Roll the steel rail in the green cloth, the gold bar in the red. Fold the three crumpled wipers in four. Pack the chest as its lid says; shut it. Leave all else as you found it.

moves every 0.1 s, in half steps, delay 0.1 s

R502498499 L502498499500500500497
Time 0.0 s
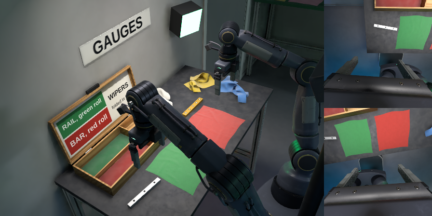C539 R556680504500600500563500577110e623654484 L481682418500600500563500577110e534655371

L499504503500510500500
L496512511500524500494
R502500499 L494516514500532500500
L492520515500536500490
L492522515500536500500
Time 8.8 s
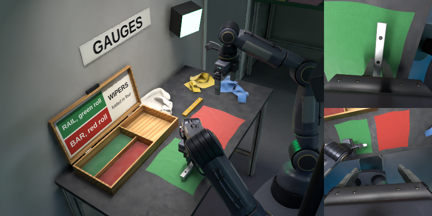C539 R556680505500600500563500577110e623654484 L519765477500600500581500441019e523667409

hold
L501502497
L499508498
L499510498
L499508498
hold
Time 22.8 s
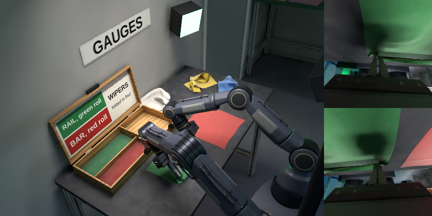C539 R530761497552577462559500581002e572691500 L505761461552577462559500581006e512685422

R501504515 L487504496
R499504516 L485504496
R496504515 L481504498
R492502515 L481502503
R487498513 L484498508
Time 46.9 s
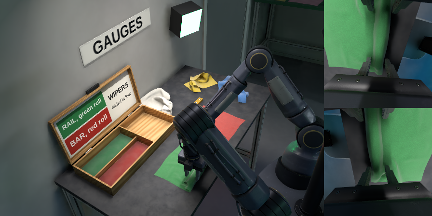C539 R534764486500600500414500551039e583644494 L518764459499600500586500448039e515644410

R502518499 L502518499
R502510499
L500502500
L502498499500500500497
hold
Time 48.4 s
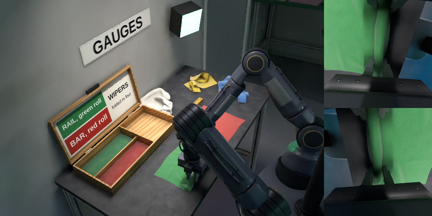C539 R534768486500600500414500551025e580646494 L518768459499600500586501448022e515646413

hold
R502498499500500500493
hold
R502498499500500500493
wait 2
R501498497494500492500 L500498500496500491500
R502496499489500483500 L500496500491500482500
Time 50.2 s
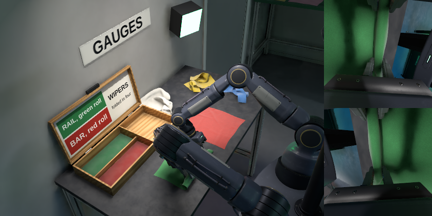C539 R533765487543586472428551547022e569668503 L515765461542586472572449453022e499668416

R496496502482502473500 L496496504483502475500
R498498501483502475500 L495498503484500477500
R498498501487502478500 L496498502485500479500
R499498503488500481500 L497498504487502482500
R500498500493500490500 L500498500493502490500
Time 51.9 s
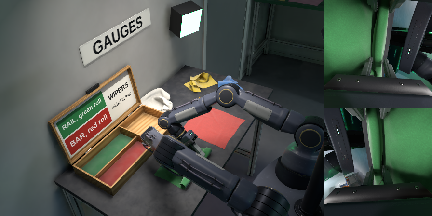C539 R531764488565562456449579535022e560689502 L513764462565562455551421465031e497687425

L487484509503500505505
L485480510509500513500
L487478509515500521500
L493480504517500525500
L500484500518500527500
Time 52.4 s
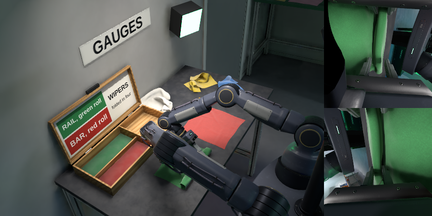C539 R531764488565562456449579535022e560689502 L510761464559570459558429461036e498681423

L504490498519500529500
L505492497521500530500
L507494496521500530500
L508494494520500530500
L507496496517500525500
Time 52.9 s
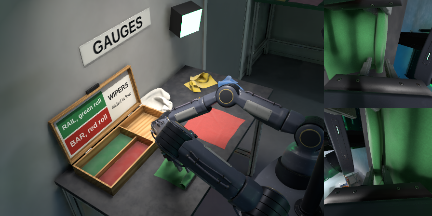C539 R531764488565562456449579535022e560689502 L511758464535591476575458449036e501663415

L505496497513500518500
L504496496511500517500
L504496496511500517500
L505498497511500517500
L505498497513500516500
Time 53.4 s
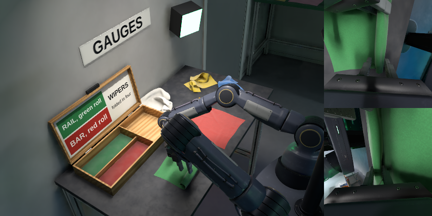C539 R531764488565562456449579535022e560689502 L512758463518598487581478445036e506652410

L507498496513500516500
L505496497511500517500
L505498497511500517500
L504498496511500517500
L504498496511500517500
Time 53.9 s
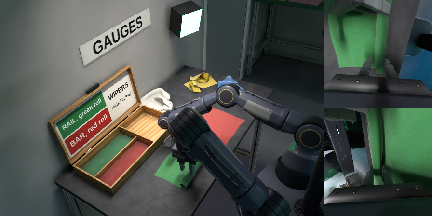C539 R531764488565562456449579535022e560689502 L513758463503600498583497444036e512645408

L507498496512500519500
L506500495517500525500
L506500495520500530500
L509500496521500532500
L509500496520500530500e591472539
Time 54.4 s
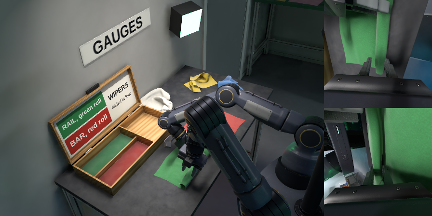C539 R531764488565562456449579535022e560689502 L514758462480597512580523445036e523637409

L509500496518500527500e594482545
L506500495515500521500e584492543
L504502494513500521500e556502537
L502508495513500522500
L498512501516500523500
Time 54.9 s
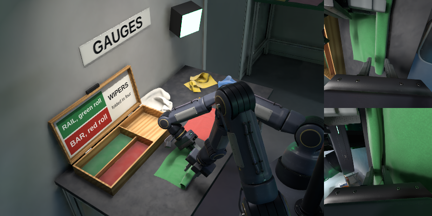C539 R531764489565562456449579535022e560689502 L515758460459588526572548450036e545633419

L494516505516500519500
L491518509513500513500
L491520509506500508500
L491518509
hold
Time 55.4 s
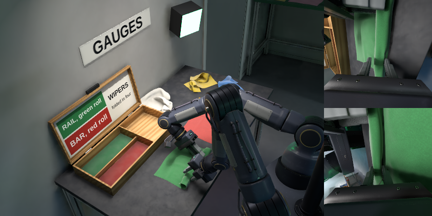C539 R531765489565562456449578535022e560689502 L514764462449579534565562455036e539640427

hold
hold
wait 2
L499498498502500499493
hold
hold
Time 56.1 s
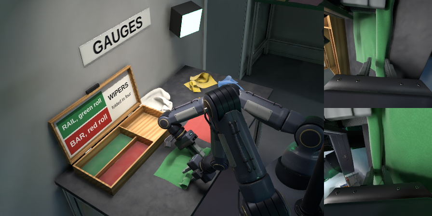C539 R531764489565562456449579535022e560689502 L513764463449579534565562455036e538641428

hold
hold
L502500499500500500493
hold
L501498502501500502493
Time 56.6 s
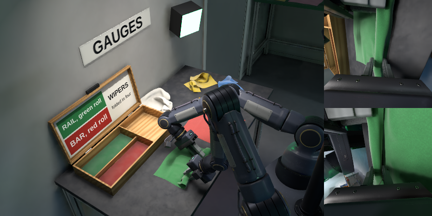C539 R531764489565562456449579535022e560689502 L513764463449579535565561456022e537641427

hold
hold
L500498500
L500498500500500500493
hold
hold
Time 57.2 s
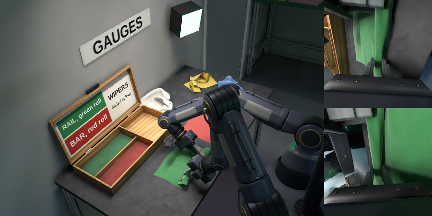C539 R531764489565562456449579536022e560689502 L513765463449579534565562455020e538642428

R501498497498498501510
R501498497498498501509
hold
hold
hold
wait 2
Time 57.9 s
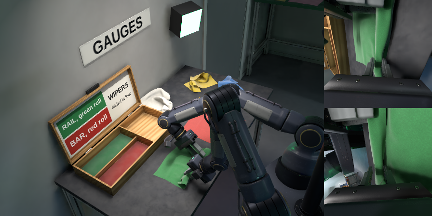C539 R531764489565562456449579535031e560689502 L513765463449579534564561455020e538642428

hold
R495492503501500502500 L502496499501498497500
R488484508 L502496499498498496500
R490484507501500502500 Le491498491
Le474504488
R499498498503500501507 Le466506486
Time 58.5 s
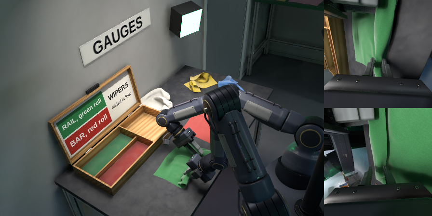C539 R529762490564563456448578535031e560689501 L513764463450580533566560454020e537641427

R496492502506500508500 L501498497496500491500
R492482506511500517500 L500500496488500481500
R492478506515500521500 L501500497484500477500
R496484502516500523500 L502498499484500477500e521484494
R502490499516500523500 L503498501484500477500e499492489
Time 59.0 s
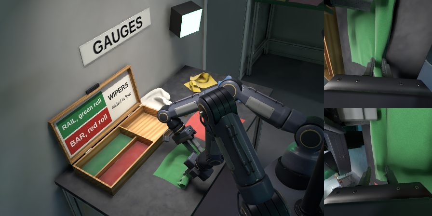C539 R528760491559570460442571539038e562681502 L512765462457586528571551451020e535639423

R504492498513500522500 L503498501485500479500
R504494496513500522500 L502500499487500478500
R506494495517500525500 L502500499483502475500e419522460
R506494495518502527500 L503498496481502471500
R507494496519500529500 L505498497480502470500
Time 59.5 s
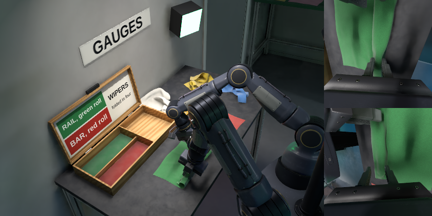C539 R528758490540587473428549549038e571664502 L512765463480597513580524446020e524641416

R509494496521500530500 L504500498479500468500
R508496494522500531500 L504498498479500468500
R508496494522500531500 L504498498479502468500
R510496493521500532500 L502498499479502468500
R509498496520500530500 L502498499478500469500
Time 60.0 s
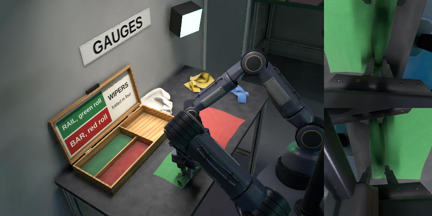C539 R530757489514599491419517555038e582648498 L513765463509599494582489444020e507652411

R509498496520500530500 L502496499479500470500
R508498494522500531500 L502496499480500470500
R508500494521500530500 L504494498480500470500
R508500494519500529500 L501494497480500470500
R509502496519500529500 L502496499480500470500
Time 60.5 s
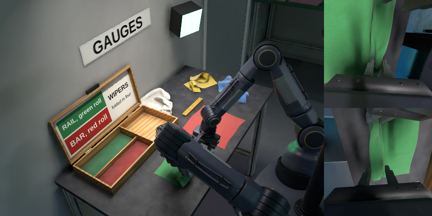C539 R532757488486598510419482555038e588637487 L513765463537590475574456450019e500665415

R508504494518500527500 L502496499481500471500
R509504491517500525500 L503496496483500475500
R510502493515500521500 L501496497485500479500
R504502496515500521500e450562292 L502496499485500479500
R498504501517502525500 L503496501484500477500
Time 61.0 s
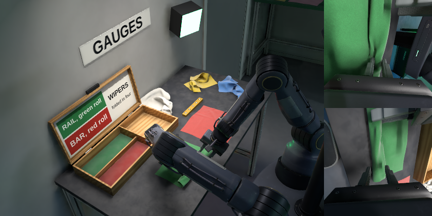C539 R534759486464590524426456550038e580635447 L513764462557572461560431460019e497680421

R493510508516500523500 L502496499489500483500
R489516510513500518500
R487520511507500510500
R488520508 L504498500499502498500
R494516505
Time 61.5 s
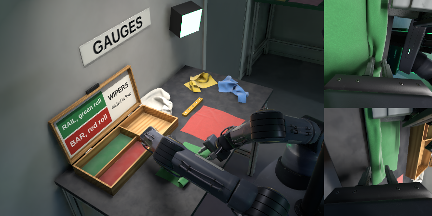C539 R532762488450579535434439545038e570657416 L513764462565562456552422465019e497687424

hold
hold
hold
hold
hold
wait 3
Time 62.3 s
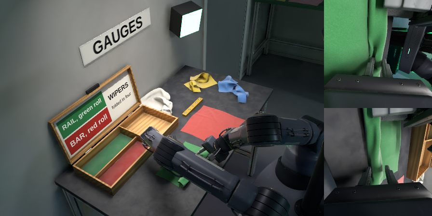C539 R531764489450579535435439544038e568660416 L513764462565562455551421465019e497688425

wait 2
R500500500501500502493
hold
R503498501500500500500
hold
R502498499500500500493 L502496499
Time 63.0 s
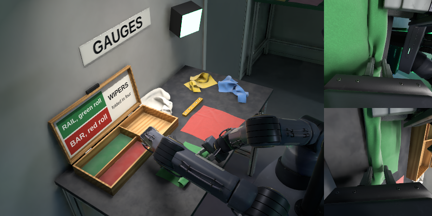C539 R531764489449579535435439544031e568660416 L513764462565562455551421466019e497688425

R502498499
R500498500500500500493
hold
R501498502499500503493
hold
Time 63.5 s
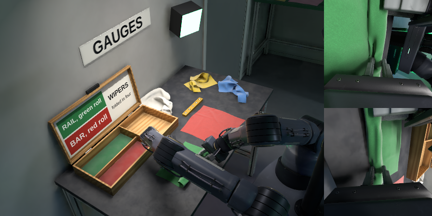C539 R531764489450579535434439544021e568660416 L513764462565562455551421466019e497688425

R502498499500502500493
R502498499500502500500
hold
hold
L504500500502500499510
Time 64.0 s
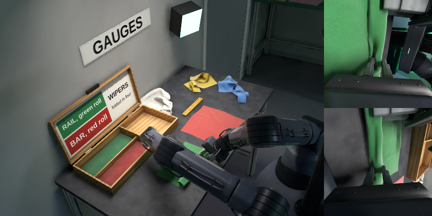C539 R531764489449579535434439544021e568660416 L513764462565562455551421466019e497688425

L504500500502500499509
hold
L502498499
hold
hold
hold
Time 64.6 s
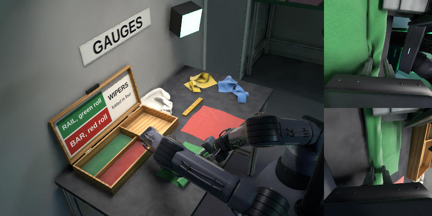C539 R531764489450579535434439544021e568660416 L513764462565562456551421465028e497688425

hold
R502496499497500499500 L494490505501500502500
R502496499496500496500 L487480509503500505512
R502500499490500489500 L484476513507500514500
R504504498486502480500 L487476511512500519500
R505504497483500475500 L492480506515500521500
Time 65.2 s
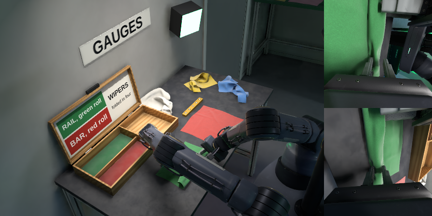C539 R531765489452581533432442545021e568655422 L511762464563564457553423464028e498685424

R507506496482500473500 L498486501517500525500
R505508497484500477500 L502490499516500523500
R501506502486498480500 L504494500513500518500
R501504502487498482500 L504496498511500517500
R501506502483500479500 L507494496513500522500
